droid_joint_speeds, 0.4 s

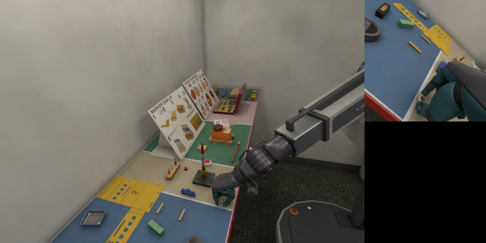R joints -40 72 96 -33 -46 59, 581 371 815, 2 1 -100, 100 -1 2, 0, tips 15 38 122, 16 65 123, 6 33 81, -8 29 70, -17 31 61. Torso joints 691. Base. Camera 506 902 1413, 32 -84 -43, -95 -31 -9

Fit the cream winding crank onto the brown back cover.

[0.00, 0.03, -0.007, 0.01, -0.02, -0.02, 1.00, 0.000, 0.000, 0.000, -0.002, 0.001, 0.002, 0.000, 0.000, -0.009, 0.000, -0.001, -0.011, 0.000, 0.000, -0.003, 0.000, 0.000, 0.000, 0.000]
